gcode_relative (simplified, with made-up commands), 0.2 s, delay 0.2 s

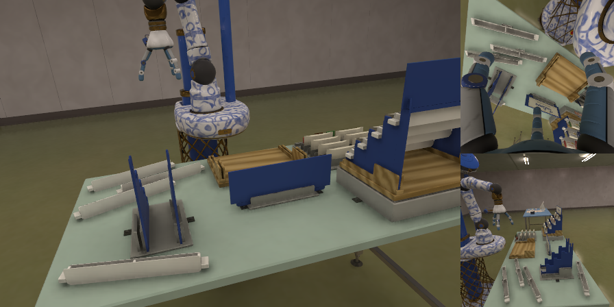R 293 -185 367, 0 0 -100, 0 100 0, 142, tips 0 -82 147, 71 41 147, -71 41 147. Base. Camera 1457 -263 492, -90 23 -36, 27 96 -7

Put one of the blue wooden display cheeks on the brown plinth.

M100 (base) 7.5 -37.3 -0.3
